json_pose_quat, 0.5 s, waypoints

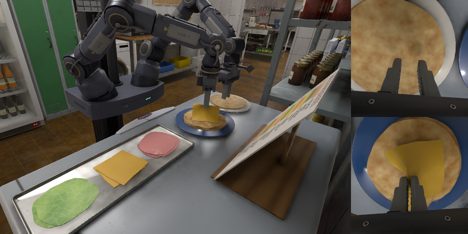R 543 48 77, 0 0 -100, 56 -83 0, 4. L 527 241 54, 0 0 -100, -4 -100 0, 23. Base. Camera 920 -577 402, -57 67 -48, 75 66 4
{"right": {"position": [0.543, 0.048, 0.077], "rotation": [0.002, 0.956, 0.293, -0.001], "gripper": 0.004}, "left": {"position": [0.527, 0.241, 0.054], "rotation": [0.001, -1.000, 0.018, -0.002], "gripper": 0.023}, "base": [0.000, 0.000, 0.000]}

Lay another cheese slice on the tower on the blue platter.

{"right": {"position": [0.535, 0.058, 0.037], "rotation": [0.000, 0.956, 0.294, 0.000], "gripper": 0.005}}
